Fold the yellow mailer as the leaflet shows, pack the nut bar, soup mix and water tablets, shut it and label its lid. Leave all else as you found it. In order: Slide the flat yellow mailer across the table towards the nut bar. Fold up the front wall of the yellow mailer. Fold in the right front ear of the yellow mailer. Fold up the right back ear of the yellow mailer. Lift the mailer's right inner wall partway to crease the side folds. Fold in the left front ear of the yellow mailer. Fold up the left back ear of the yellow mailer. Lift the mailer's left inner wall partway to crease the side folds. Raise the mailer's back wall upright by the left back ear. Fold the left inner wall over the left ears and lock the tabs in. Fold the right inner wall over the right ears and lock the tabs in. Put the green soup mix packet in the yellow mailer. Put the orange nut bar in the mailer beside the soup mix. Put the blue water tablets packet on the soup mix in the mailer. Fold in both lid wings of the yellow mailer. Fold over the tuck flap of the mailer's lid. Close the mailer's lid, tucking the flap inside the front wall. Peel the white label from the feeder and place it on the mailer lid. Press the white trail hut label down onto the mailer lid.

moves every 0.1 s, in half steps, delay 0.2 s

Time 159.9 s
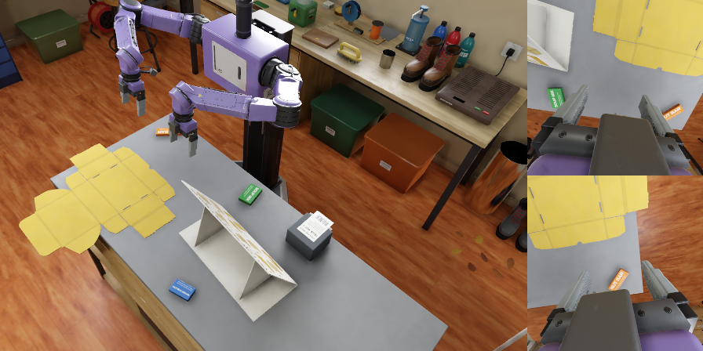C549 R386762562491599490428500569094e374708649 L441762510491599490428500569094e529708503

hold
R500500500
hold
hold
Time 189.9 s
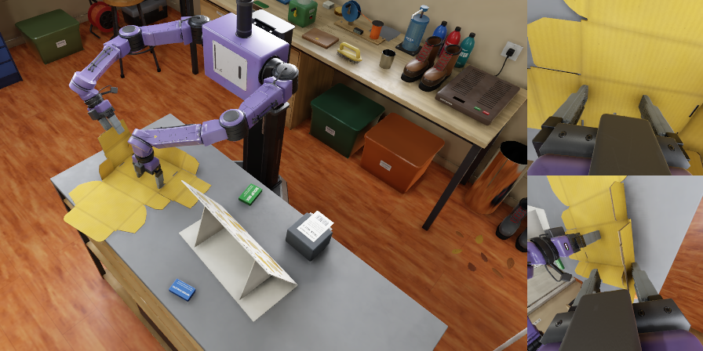C549 R372779544546584472428554543056e373731638 L404811511499600499414500552094e486740518

R448480527513500522500
R463486517512500518500
R479492507
hold
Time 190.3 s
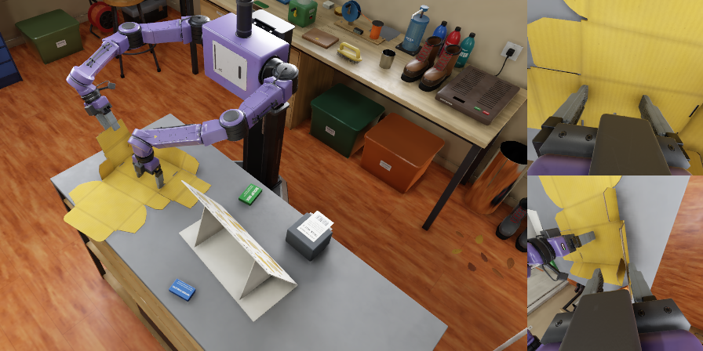C549 R365776548538590477423544546047e373727639 L404811511499600499414500552094e486740518

hold
hold
hold
R507506491499484504504 L508508503
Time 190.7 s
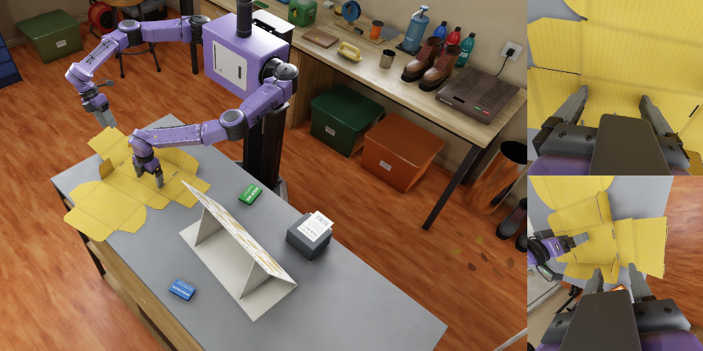C549 R364775549535591479422541547047e373726639 L404811511499600499414500552094e486740518

R516510486499470508508e507508483 L514488504
R527512482498456512500e510506473 L520466505502500498500
R531512482498454514504e510508471 L522446503
R535508485496452516500e510502473 L520432503500498500500
R532510486496454516504e508508473 L521436505
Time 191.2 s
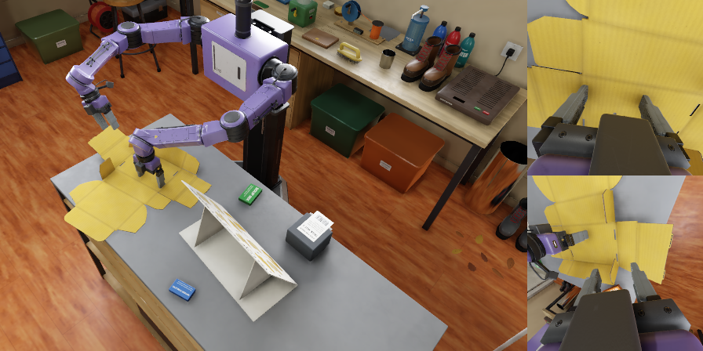C549 R366777547534593484413538533059e374727635 L406809512500600500415500552094e489737515

R533510484496454514500 L521440505
R531512484498454514504 L525446506500498500490
R533512482498454514500 L533452509500500502500
R531510484496454514505 L538456514497500506479
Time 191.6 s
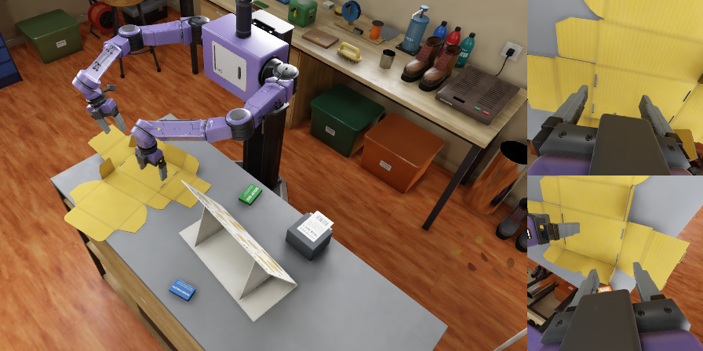C549 R371778545530595490405531508067e376728631 L410798512500600500414500551094e494731511

R533510484496454514500 L546464517497500508500
R531510484496454514504 L550468519495500509468e561486470
R531512484496452514500 L552474520495500509500
R529510482496452514504e514510476 L554474520495500509488
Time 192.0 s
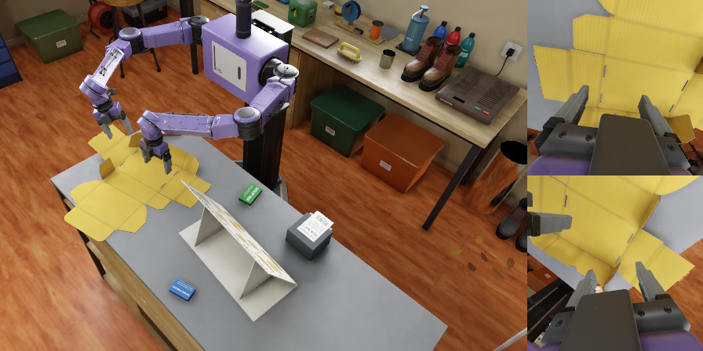C549 R377780542524597496404523481076e377728627 L416791514496600498414498551063e502726507

R531510482496454514500e512508473 L554476520495500509500
R531510482496454514504e511508477 L553474522495502509489
R531510482496454514500e513508478 L553474524495502509500e542494490
R529510484496454514504e513510480 L555474522495502509489e560486488
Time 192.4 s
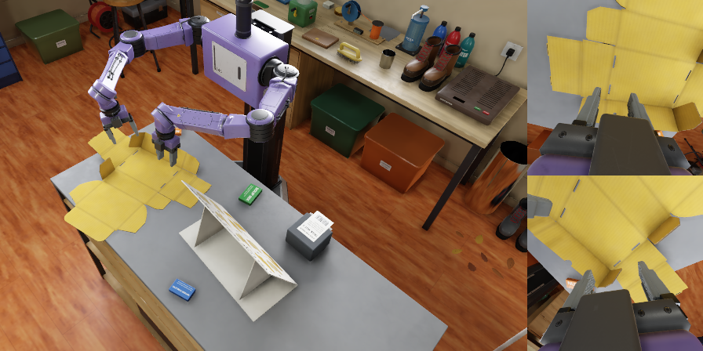C549 R382781539517598499412515456084e379729623 L425787518490599495414495551039e513725503

R529508482496454514500e513512480 L555474522494500511500
R527512484496454514504 L554478520497500510496
R527514484496454514500 L536484515497500508500
R524518485498456514500 L519492509500500502495
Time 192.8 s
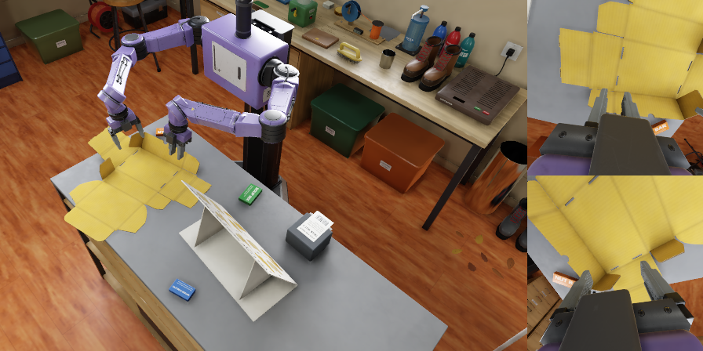C549 R386783536510599501423508436088e381730620 L433783521485599492415492552028e521723501

R522530485498460512500 L506498503500500500500
R520546485499470510500 L500500500500500500495
R516572490497482506500e510544489 L500502500500500500500
R511594494 L500500500500500500496
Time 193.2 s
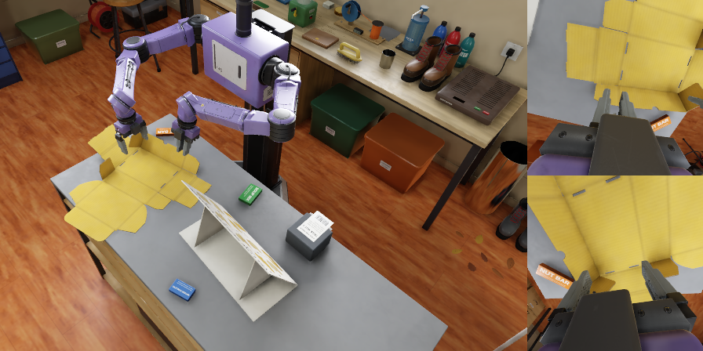C549 R390786534503600501442502419092e383732617 L437780523482598490415490552019e526721500

R504608499
R500606500 L498498500500500500497
R500588502e510542497
R500564500e510534497 L500500500500500500495
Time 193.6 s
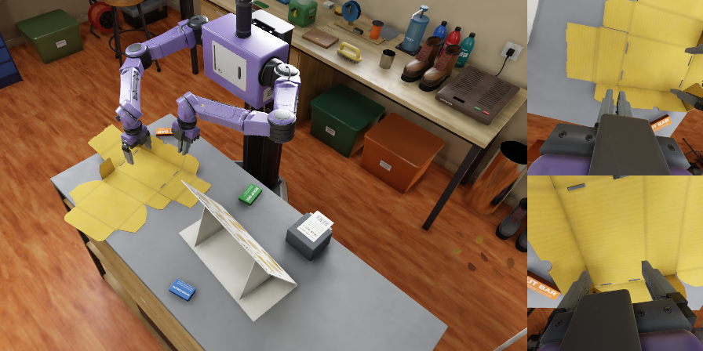C549 R392799532500600500449500414092e385739616 L437781523482598491415490552010e526722500

R502544500e508528499
R502534500
R500528502
hold
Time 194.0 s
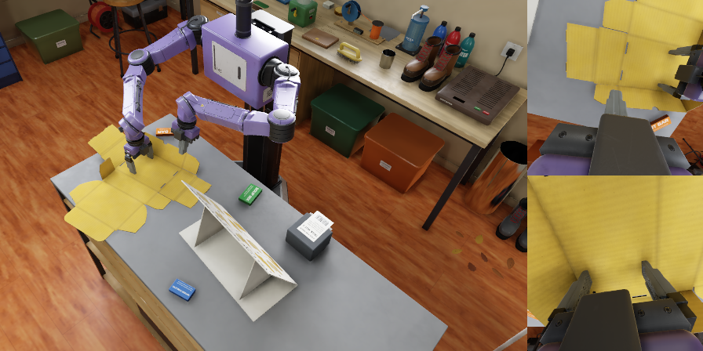C549 R392811532500600500449500414093e386745615 L437780523482598491415490552000e526722500

hold
hold
hold
hold
hold
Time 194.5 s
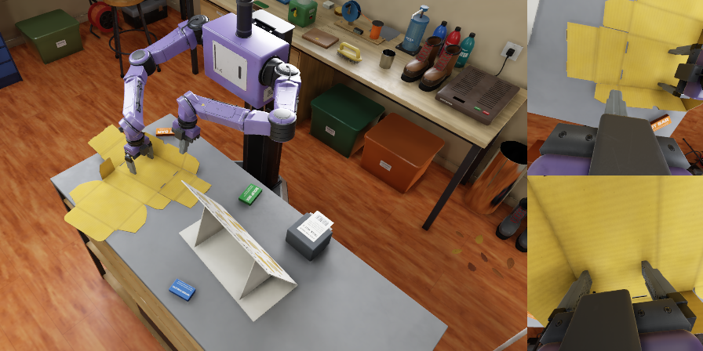C549 R392811532500600500449500414092e387745615 L438780523482598490415490552000e526722500

L495502495
L493504493
hold
L495504493
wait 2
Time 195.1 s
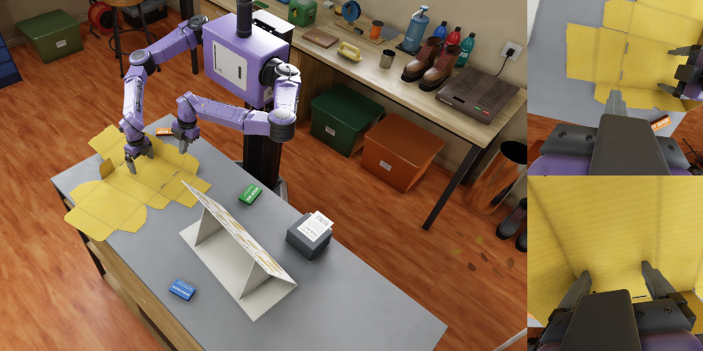C549 R392811532500600500449500414092e387745615 L437781523482598490415490552000e526722500

L519520521500500502500
L544538547497502506500e535516497
L565554570497502510500e545526498
L570558575494502511500e545530498
L566560574497502510500e539532497
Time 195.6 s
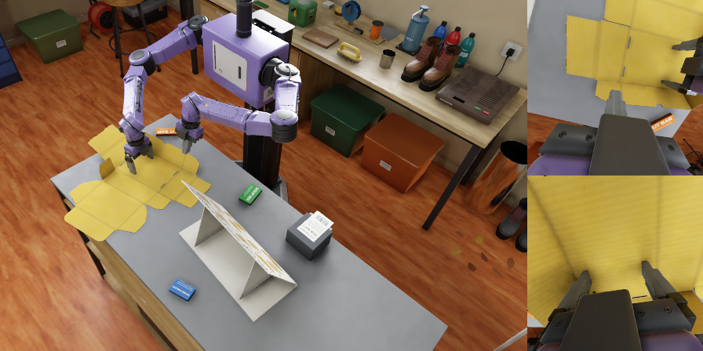C549 R392811532500600500449500414092e387745615 L441784527480597489416488553000e528723500

L559562565497504510500
L539568538497504508500
L515574506497502508500
R500528500 L490570474497502508500
